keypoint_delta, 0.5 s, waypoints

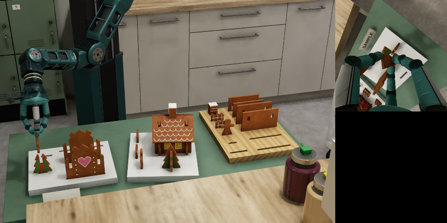R -452 834 1430, -2 96 -27, -33 25 91, 19, tips 0 -30 152, 9 5 153, -11 6 152. Base. Camera 1030, 0 47 88, 100 1 0

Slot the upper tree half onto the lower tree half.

R496552501501504516515497489t500506498i490495495m509498496 B500500500
